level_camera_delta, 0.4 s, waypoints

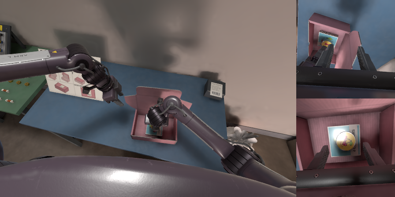R 44 681 276, 3 96 26, 99 0 -13, 72. L -135 552 348, 30 95 7, -13 -3 99, 50. Base. Head 7 57. Camera 1577, 0 84 54, 100 0 0

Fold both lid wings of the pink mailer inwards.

R523469499488483502478 L506506532497522502500 B500500500 E501500
